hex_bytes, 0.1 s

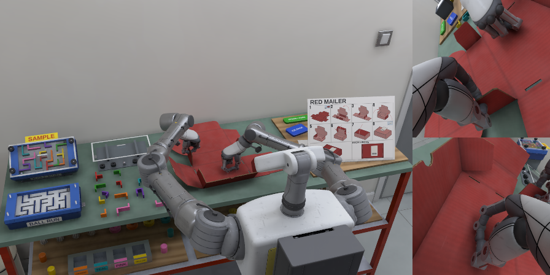R 127 1275 1569, 0 100 0, -99 0 -14, 0, tips 19 45 116, 26 54 115, 7 49 67, -11 46 60. L -65 1217 1628, -14 97 18, -91 -6 -40, 0, tips 19 -45 122, 19 -59 124, 7 -48 68, -11 -46 60. Base. Camera 1274, 1 57 82, 100 -1 0

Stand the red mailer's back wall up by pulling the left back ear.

8058057FD800800800FFF80080080080080080080080080080080080087F8207B47FC7D6802FFF800800800800800800800800800800800800800800800
